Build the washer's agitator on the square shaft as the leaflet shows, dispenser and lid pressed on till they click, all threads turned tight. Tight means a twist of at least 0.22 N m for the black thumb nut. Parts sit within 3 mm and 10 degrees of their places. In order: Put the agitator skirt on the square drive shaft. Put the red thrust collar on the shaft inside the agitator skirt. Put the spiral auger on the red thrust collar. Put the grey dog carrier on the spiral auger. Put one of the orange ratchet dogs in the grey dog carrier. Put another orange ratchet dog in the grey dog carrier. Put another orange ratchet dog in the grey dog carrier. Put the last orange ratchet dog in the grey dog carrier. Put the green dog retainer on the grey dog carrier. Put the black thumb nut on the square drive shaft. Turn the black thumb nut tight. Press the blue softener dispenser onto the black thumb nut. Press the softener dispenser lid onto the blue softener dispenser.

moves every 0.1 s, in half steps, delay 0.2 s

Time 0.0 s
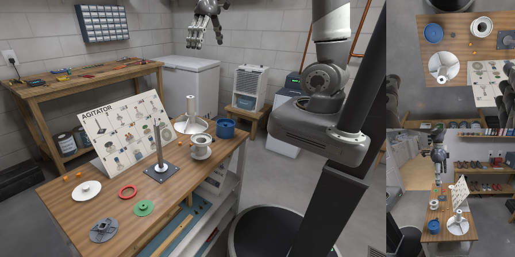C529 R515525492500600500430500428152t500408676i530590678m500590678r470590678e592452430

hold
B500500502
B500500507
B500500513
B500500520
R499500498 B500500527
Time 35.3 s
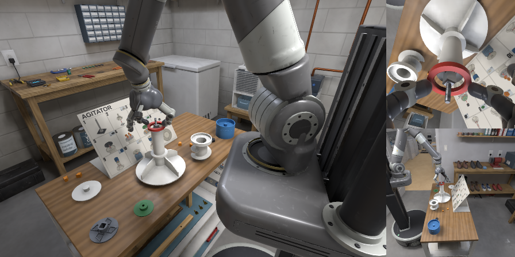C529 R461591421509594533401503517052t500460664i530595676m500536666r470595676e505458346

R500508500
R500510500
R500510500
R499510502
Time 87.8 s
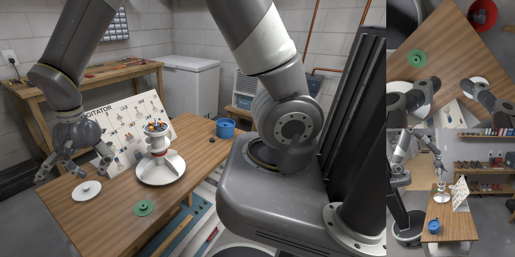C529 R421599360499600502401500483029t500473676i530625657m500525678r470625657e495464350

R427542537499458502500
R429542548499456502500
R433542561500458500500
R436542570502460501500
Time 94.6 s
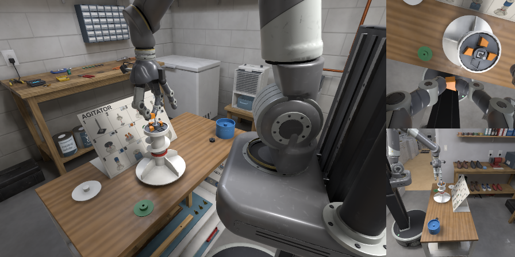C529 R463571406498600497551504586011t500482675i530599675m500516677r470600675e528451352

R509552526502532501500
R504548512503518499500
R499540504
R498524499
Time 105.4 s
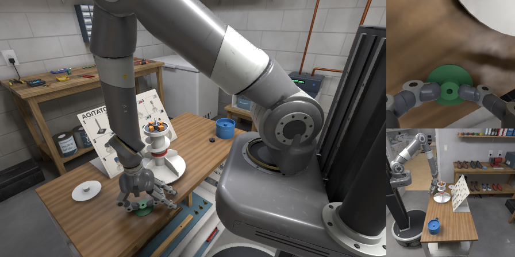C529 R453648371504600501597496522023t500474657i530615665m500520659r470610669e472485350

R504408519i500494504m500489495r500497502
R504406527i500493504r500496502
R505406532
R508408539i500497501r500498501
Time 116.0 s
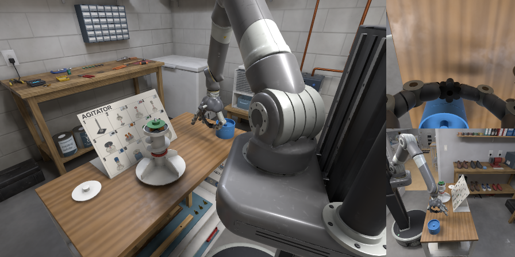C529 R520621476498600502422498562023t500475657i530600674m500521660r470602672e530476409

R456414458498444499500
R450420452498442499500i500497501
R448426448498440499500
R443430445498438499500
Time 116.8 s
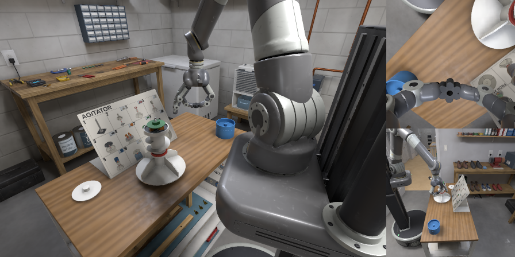C529 R500588457499600501401499484023t500475657i530595676m500521660r470595676e533459384

R429460430498442499500
R427468429498444499500
R427476429498444499500
R429488430498448499500
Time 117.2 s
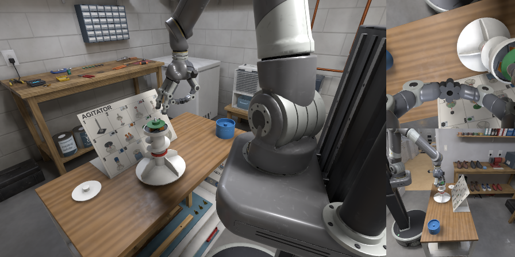C529 R484577442500600500419500441023t500475657i530595676m500521660r470595676e533455374

R433500435499452502500
R445516446499456502500
R459528458500460500500
R472534474500464500500
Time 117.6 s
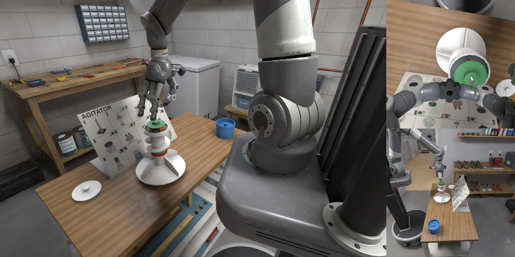C529 R467575425500600500453500412023t500475657i530595676m500521660r470595676e530454370

R486534488499470502500
R496520495499484502500
hold
R499500497
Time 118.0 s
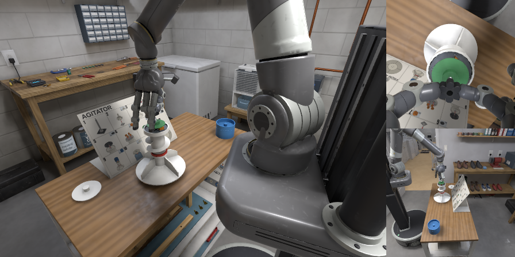C529 R462582420500600500477500403023t500475657i530595676m500521660r470595676e527456373

R498500499500500500500
R501500503
R501502503497500501500
R502506501
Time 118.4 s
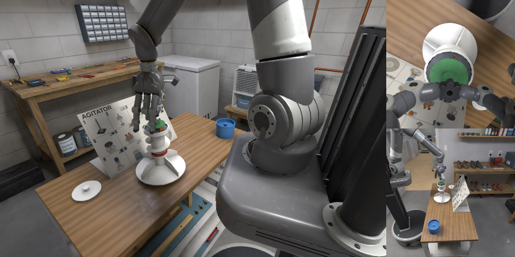C529 R461582420500600500478500402023t500475657i530595676m500521660r470595676e527456373

R502510501
R500510500
R500510500
R500510500
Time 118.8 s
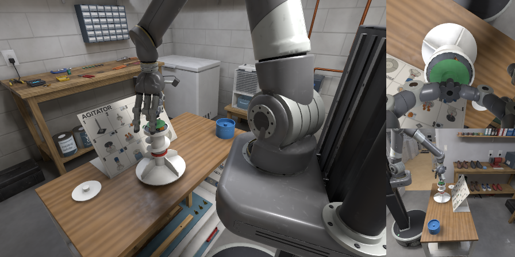C529 R462584420500600499478499403023t500475657i530595676m500521660r470595676e526456375

R500510500
R500510500
hold
hold
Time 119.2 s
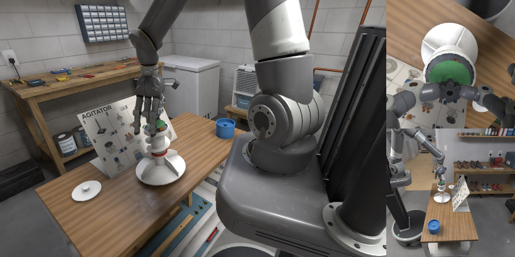C529 R462586420500600499478499403023t500475657i530595676m500521659r470595676e525457376

R500504500499536502500
R500504500499574502500
R500502500500590500500
R500502500500596500500
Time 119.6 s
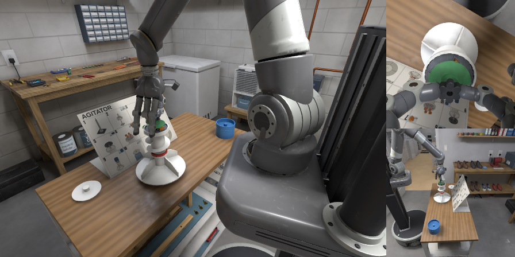C529 R461586420499600499459498409023t500475657i530595676m500521659r470595676e525457375

R500504500500600500500
R499502502498600499500
R499502502498600499500
R499502502500600500500
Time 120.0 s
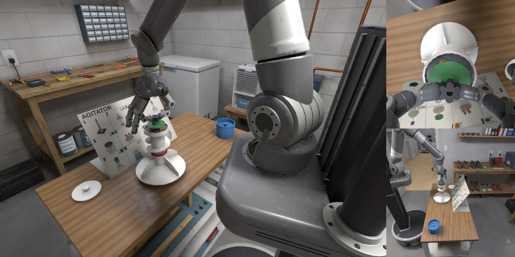C529 R461586421498600500408498460023t500475657i530595676m500521659r470595676e523456372

R499502502500600500500
R499502502500600500500
R499502502500600500500
R499502502500600500500
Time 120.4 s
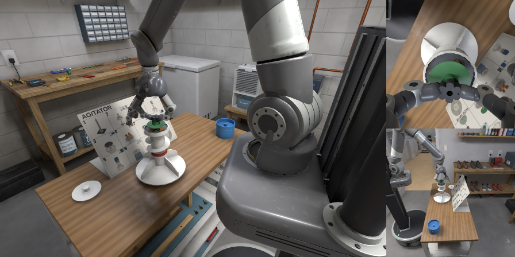C529 R461586421499600500403499526023t500475657i530595676m500521659r470595676e521456370

R499502502500600500500
R499502502500600500500
R500502500500598500500
R500502500500598500500e493500496
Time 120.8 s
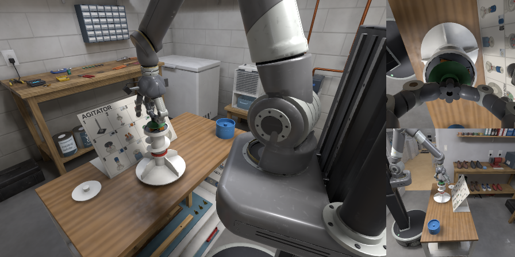C529 R461586421499600501449499586023t500475657i530595676m500520659r470595676e519456368

R499502502501600498500
R500502500501600498500
R500502500500600500500
R500502500500602500500
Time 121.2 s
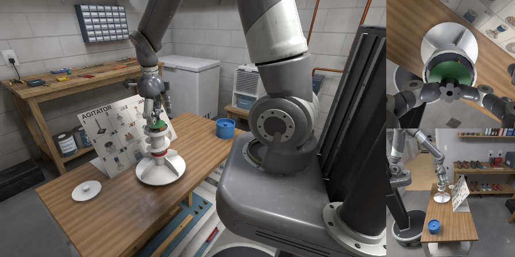C529 R462586421501600501532498595023t500475657i530595676m500521659r470595676e517456366

R500502500500604500500
R500502500500606500500
R500502500500606500500
R500502500500604500500
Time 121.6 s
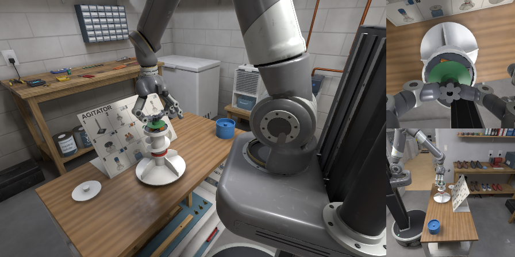C529 R462586421501600501585499553023t500475657i530595676m500521659r470595676e515457364

R500502500500604500500
R500502500500604500500
R500502500500600500500
R500502500500588500500e492502494
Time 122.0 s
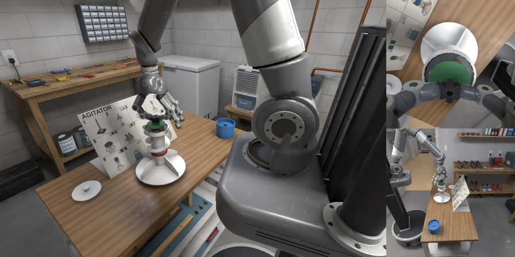C529 R462586421501600499594499465023t500475657i530595676m500521659r470595676e511457361

R500502500500568500500
R500502500500536500500
hold
hold
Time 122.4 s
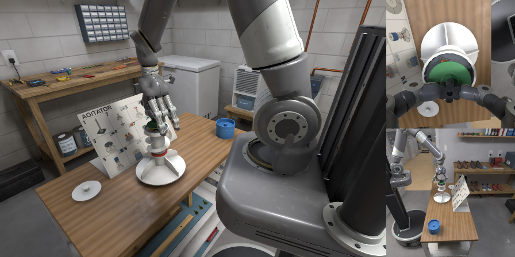C529 R462586420500600499558499419023t500475657i530595676m500521659r470595676e510457359

R500500500t500510496m500483492
Rt500504498m500492497
Rt500499500m500499500
Rt500498500m500501500
Rt500497500m500502500
R500500500500494500500t500496500m500503500
R500500500500464500500t500491500i500511494m500511500r500511495
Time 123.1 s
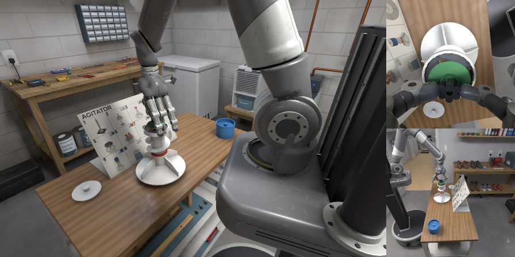C529 R462586420500600499557499418027t500473657i530595676m500522660r470595676e510457359

R500500500500430500500t500491501i500517491m500513500r500520489
R501500503500408500500t500494501i500517490m500509500r500520488
R501498503500400500500i500516489m500503500r500515489
R500498500500398500500i500513490r500510492
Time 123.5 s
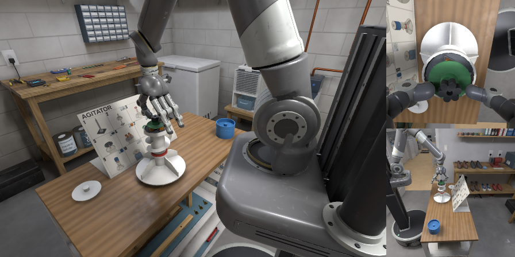C529 R462586421501600499589499454047t500464658i530610668m500534660r470613666e511457361

R500498500500396500500t500503500i500510492m500496500r500508493
R500500500500398500500t500502500i500505496m500497499r500504497
R499500502500402500500i500503498m500498500r500502498
R499500502500402500500t500502500i500499500m500496499r500499501
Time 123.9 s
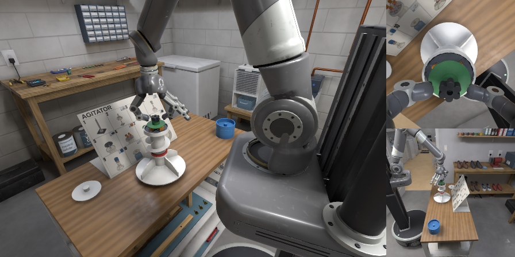C529 R462586421501600500595499532045t500465658i530624658m500532660r470624657e514456363

R500500500499402502500t500499500i500499500m500499501r500499500
R500500500499402502500t500502500i500503497r500504496
R500498500500402500500i500505496r500505496
R500498500500402500500r500503497
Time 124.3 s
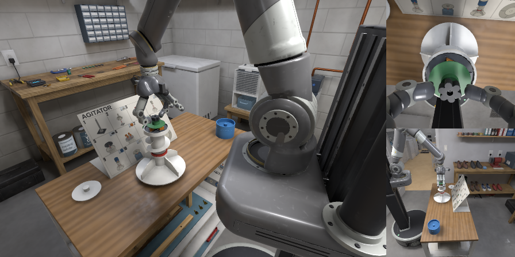C529 R462586421500600501554499584042t500465658i530620661m500530660r470620661e516456365

R500500500498402499500r500503497
R499500502498402499500i500501499
R497500501500402500500
R500500500500402500500
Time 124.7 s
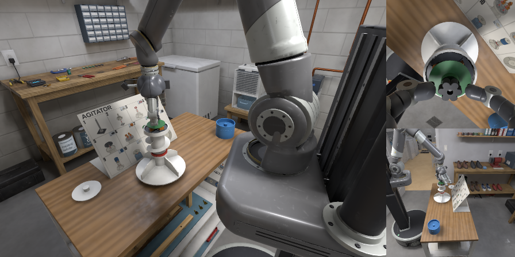C529 R462586421500600501480499598041t500467658i530625657m500531660r470624657e518456367

R501500498500402500500
R500500500500402500500
R500500500500402500500
R498500499498402499500
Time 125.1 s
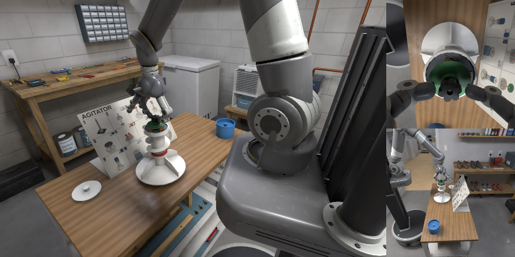C529 R461586421499600501412499548041t500467658i530625657m500531660r470625657e521456369

R498500499498402499500
R500500500500402500500
R503500499500402500500e514502514
R501500498500402500500
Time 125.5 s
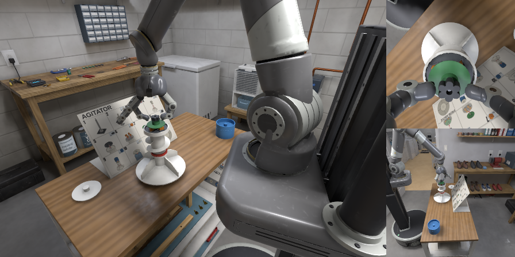C529 R461586421500600500402500483041t500467658i530625657m500531660r470625657e522456371

R500500500500402500500
R500500500500402500500
R500500500500402500500
R501500498500402500500
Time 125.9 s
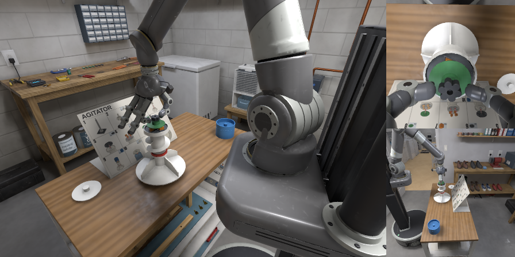C529 R461586421500600500450500413041t500467658i530625657m500531660r470625657e525456375

R502500501500400500500
R502500501500400500500t500504500m500496500
R500500500500412500500t500505500m500495500
R500500500500428500500t500505500m500495500
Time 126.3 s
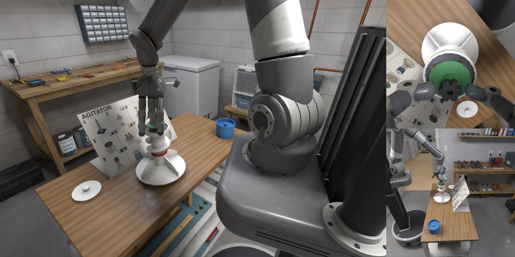C529 R462586421500600500516500401041t500467658i530625657m500531660r470625657e526457376

R500500500500456500500t500504500m500495500
Rt500503500m500495500
Rt500503500m500495500
Rt500503500m500499500
